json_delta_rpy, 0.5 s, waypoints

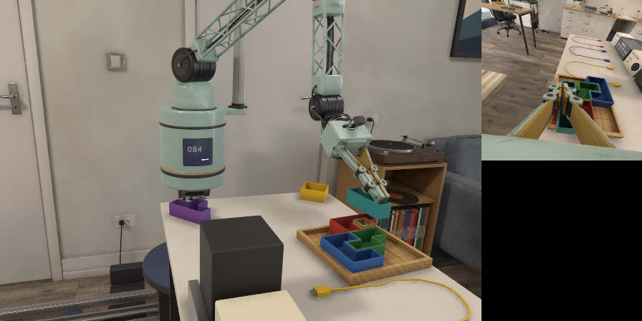R 829 370 126, 81 8 -58, 10 -99 1, 1. Camera 1596 -238 455, -93 27 -26, 27 96 3

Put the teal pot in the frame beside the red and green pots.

{"arm": {"position": {"x": 70.7, "y": 19.9, "z": -11.3}, "rotation": {"roll": 0.3, "pitch": -0.2, "yaw": -0.7}, "grip": 0.00}}
